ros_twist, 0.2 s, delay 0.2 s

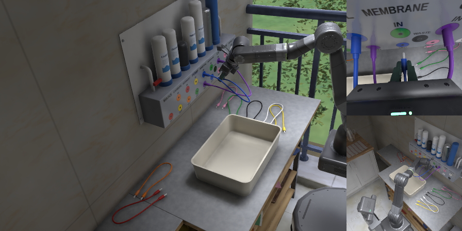R 690 100 1125, 50 -1 -87, -2 -100 0, 13. Base. Camera -15 1428 1992, 51 -64 -58, -83 -54 -13

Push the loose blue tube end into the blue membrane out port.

twist: {linear: {x: 0.059, y: 0.000, z: -0.002}, angular: {x: 0.00, y: 0.00, z: 0.04}}
gripper: {position: 0.000}
cmd_vel: {linear: {x: 0.000, y: 0.000}, angular: {z: 0.00}}
